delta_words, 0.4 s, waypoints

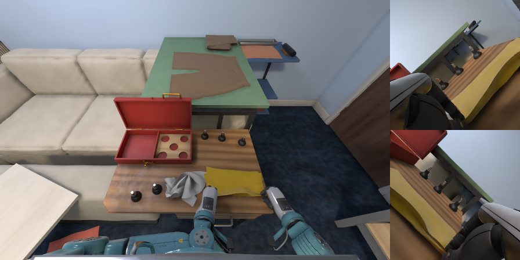R 283 630 179, -3 91 41, -6 -41 91, 0, tips 15 37 125, 17 50 125, 6 45 63. L 64 628 178, 7 92 39, -17 40 -90, 0, tips 14 -39 124, 17 -51 126, 6 -45 63. Base. Head 0 50. Camera 1351, 0 76 64, 100 0 0

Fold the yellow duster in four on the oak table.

R right 0 open 35t500473498i499532500m500499511 L right 0 open 36t501529500i498469500m500501508 B500500500
